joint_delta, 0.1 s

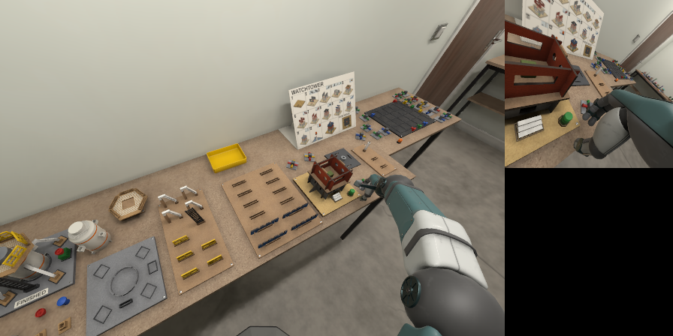R joints -63 58 62 23 7, 378 679 65, -6 4 -100, 53 85 0, 34, tips 15 22 124, 24 72 125, 6 72 125. Torso joints 643. Base. Head 91 50. Camera -62 250 732, -1 64 -77, 100 1 0

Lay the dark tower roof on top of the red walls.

R500501499500500500t500500500i500500500m500500499 B560502545 E499500
